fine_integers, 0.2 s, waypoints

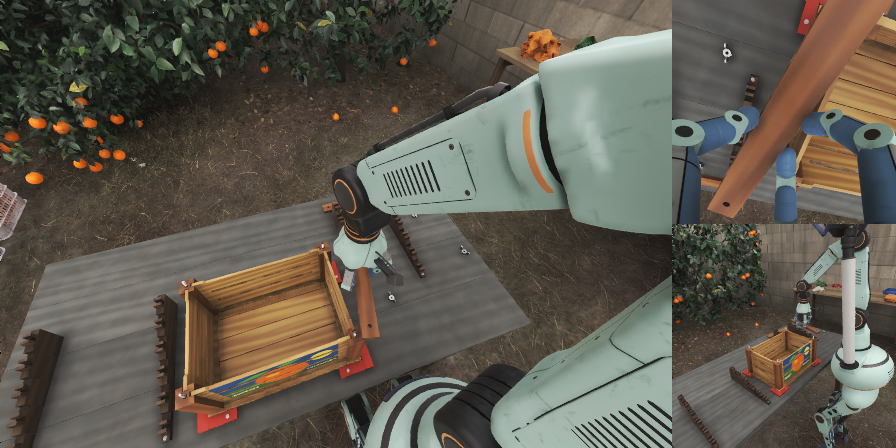R 279 61 222, 0 -1 -100, 24 97 -1, 36, tips 0 -31 147, 20 13 145, -19 13 145. Base. Head -18 52. Camera 44 186 721, 59 -20 -79, -32 -95 0
27853,6093,22194,3743,31136,-156,3575,0,-3087,14695,1954,1333,14535,-1890,1329,14504,0,0,0,-3221,9052

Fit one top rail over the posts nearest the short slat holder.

28228,11144,21990,-13,31393,-21,2113,0,-2474,14424,1690,983,14401,-1620,957,14361,5,5,0,-3208,9050
